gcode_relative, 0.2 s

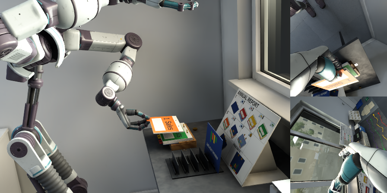R 626 -441 737, 95 30 -1, 27 -87 -41, 119, tips 21 -14 152, 30 130 154, 6 130 155. L 486 69 105, 98 -5 -17, 17 14 97, 0, tips 21 -48 153, 33 -63 154, 9 -67 154. Base. Camera 396 -1630 740, 5 96 -28, 99 -9 -10

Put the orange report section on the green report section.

T2 G91 G1 X14.1 Y0.6 Z-3.7 A-0.9 B0.8 C0.6 S0.0
